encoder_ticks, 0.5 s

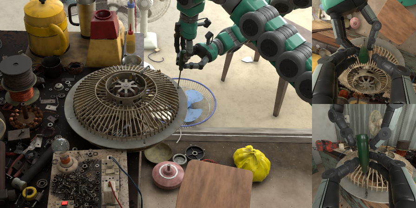R joints 29 18 -18 24 128 31 -62, 772 -59 181, 50 86 1, 86 -50 6, 18, tips 0 -17 145, 12 17 147, -12 18 146. L joints -4 23 -10 -1 8 37 -27, 773 -52 227, 7 -4 -100, -60 80 -7, 33, tips 0 26 146, 12 -25 146, -12 -25 147. Camera 435 1195 1163, 24 -70 -67, -94 -35 3
2377,2252,1838,2322,3506,2404,1340,18,0,-17,145,12,17,147,-12,18,146,2001,2309,1939,2036,2138,2464,1736,33,0,26,146,12,-25,146,-12,-25,147

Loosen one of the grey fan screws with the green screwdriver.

2377,2252,1838,2322,3506,2404,1340,3,0,-2,139,12,4,142,-12,7,142,1955,2318,1968,2023,2117,2478,1045,33,0,26,145,12,-25,146,-12,-25,147
